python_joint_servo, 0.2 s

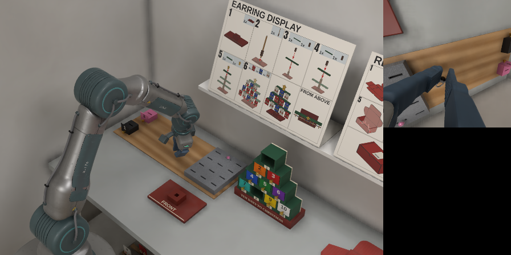R joints 0 23 109 29 41 8, 574 77 58, 17 32 -93, 44 82 36, 12. Torso joints 26. Base. Camera -416 -935 1277, 57 54 -62, 69 -72 0
arm.servo_j([0.004, 0.396, 1.905, 0.499, 0.722, 0.134])
arm.gripper.move(0.012)
torso.move(0.026)
base.move(0.000, 0.000, 0.000)

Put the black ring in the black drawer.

arm.servo_j([-0.021, 0.378, 1.912, 0.422, 0.692, 0.100])
arm.gripper.move(0.009)
